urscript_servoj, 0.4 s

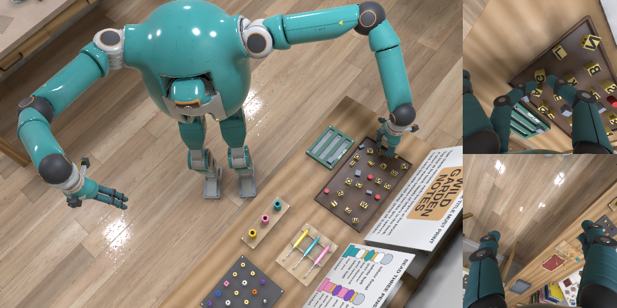R joints 98 55 -59 74 -84 110 132, 529 -228 339, 0 0 -100, 0 100 0, 126, tips 0 -75 146, 12 74 147, -12 74 147. L joints 42 108 -78 87 -64 54 -12, 254 649 50, -5 -2 -100, 99 10 -5, 59, tips 0 19 146, 12 -104 128, -12 -11 146. Torso joints 485. Base. Camera 910 274 1361, -45 -11 -89, 0 99 -12
servoj([1.7121, 0.9681, -1.0240, 1.2878, -1.4712, 1.9192, 2.3004]) # right
rq_move(0) # right
set_thumb([0.000, -0.075, 0.146]) # right
set_index([0.012, 0.074, 0.147]) # right
set_middle([-0.012, 0.074, 0.147]) # right
servoj([0.7360, 1.8902, -1.3609, 1.5183, -1.1091, 0.9359, -0.2148]) # left
rq_move(136) # left
set_thumb([0.000, 0.019, 0.146]) # left
set_index([0.012, -0.104, 0.128]) # left
set_middle([-0.012, -0.011, 0.146]) # left
set_torso([0.485])
set_base([0.000, 0.000, 0.0000])

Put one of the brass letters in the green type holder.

rq_move(124) # left
set_thumb([0.000, 0.020, 0.146]) # left
set_index([0.012, -0.103, 0.128]) # left
set_middle([-0.012, -0.019, 0.147]) # left
set_base([0.000, 0.000, 0.0001])
